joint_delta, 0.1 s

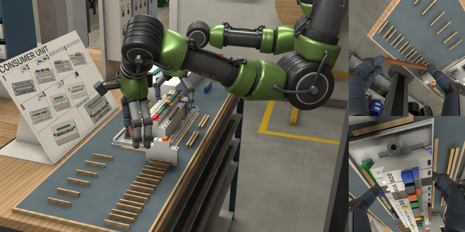R joints 2 -11 104 -3 -54 -156, 465 -208 946, 3 21 -98, -94 34 4, 89, tips 0 -50 145, 12 50 147, -12 62 147. L joints 13 7 106 39 -99 114, 515 253 1066, 0 0 -100, 44 -90 0, 86, tips 0 49 146, 12 -50 146, -12 -56 147. Torso joints 821. Base. Camera 365 1133 1509, 6 -91 -41, -100 -8 1

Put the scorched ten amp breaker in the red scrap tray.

R500498511500494499485t500524498i500465495m500500500 L500500500500500500485t500491500i500511500m500500500 B500500500
